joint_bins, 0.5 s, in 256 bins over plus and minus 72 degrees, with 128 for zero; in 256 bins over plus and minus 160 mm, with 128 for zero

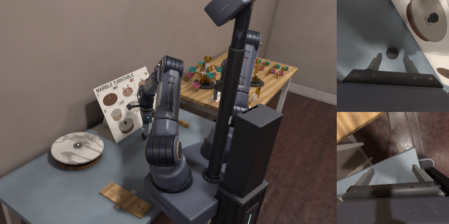R joints 30 21 -17 98 -10 48 -124, 346 -515 142, 0 1 -100, -99 10 0, 110. L joints -52 70 -36 81 23 48 76, 480 -62 61, 0 0 -100, 86 -51 0, 62. Torso joints 529. Base. Camera -565 805 963, 62 -61 -50, -67 -74 7

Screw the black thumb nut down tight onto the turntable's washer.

128 128 128 128 128 128 128 255 129 130 129 128 129 126 128 143 128 128 128 128
